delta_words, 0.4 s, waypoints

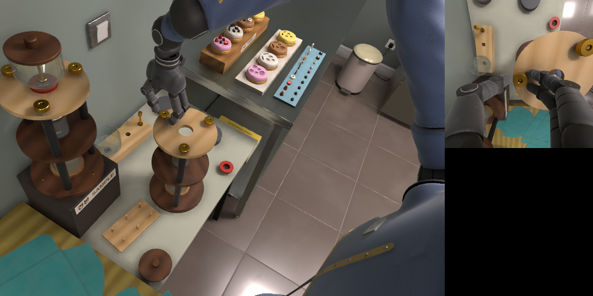R -39 721 690, 0 100 0, 85 0 -52, 33, tips 0 -29 177, 15 27 178, -15 27 179. Camera 1816, 14 77 62, 98 -18 0

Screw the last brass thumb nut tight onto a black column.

R near 2 ccw 47 open 1t500500500i500501500m500500500
